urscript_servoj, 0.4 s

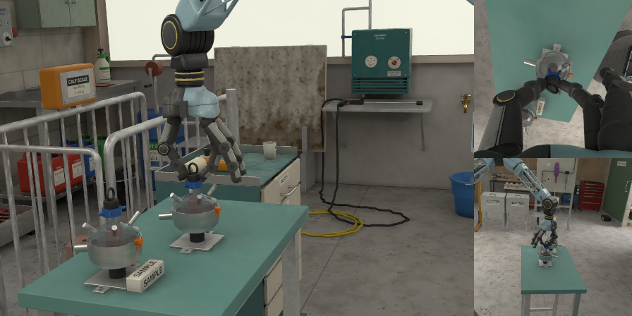R joints -9 48 -45 99 43 51 136, 696 -264 1002, 1 0 -100, -98 20 -1, 22, tips 0 -25 176, 30 95 176, 0 20 178, -30 94 176. Torso joints 588. Camera 648 967 1302, -3 -97 -22, -100 4 -4
servoj([-0.1535, 0.8363, -0.7912, 1.7311, 0.7509, 0.8958, 2.3808])
rq_move(219)
set_thumb([0.000, -0.025, 0.176])
set_index([0.030, 0.095, 0.176])
set_middle([0.000, 0.020, 0.178])
set_ring([-0.030, 0.094, 0.176])
set_torso([0.588])

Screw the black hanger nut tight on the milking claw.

servoj([-0.2141, 0.8870, -0.8924, 1.7324, 0.8442, 0.9454, 2.8299])
rq_move(213)
set_thumb([0.000, -0.026, 0.176])
set_middle([0.000, 0.021, 0.178])
set_ring([-0.030, 0.095, 0.176])
